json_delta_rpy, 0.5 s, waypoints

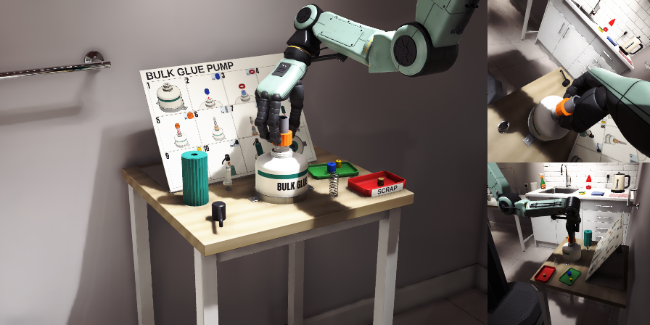R 549 112 147, 0 0 -100, -21 98 0, 37, tips 19 28 149, 31 84 150, 8 83 150, -14 51 67. Camera -647 963 607, 80 -50 -34, -53 -85 -1

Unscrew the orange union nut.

{"arm": {"position": {"x": 0.1, "y": 0.0, "z": 0.1}, "rotation": {"roll": -0.2, "pitch": 0.1, "yaw": 1.7}, "grip": 0.39, "thumb": {"thumb_x": 0.1, "thumb_y": -4.6, "thumb_z": 0.1}, "index": {"index_x": -0.1, "index_y": 5.1, "index_z": -0.2}, "middle": {"middle_x": 0.0, "middle_y": 5.1, "middle_z": 0.1}, "ring": {"ring_x": 0.0, "ring_y": -0.5, "ring_z": -0.2}}}
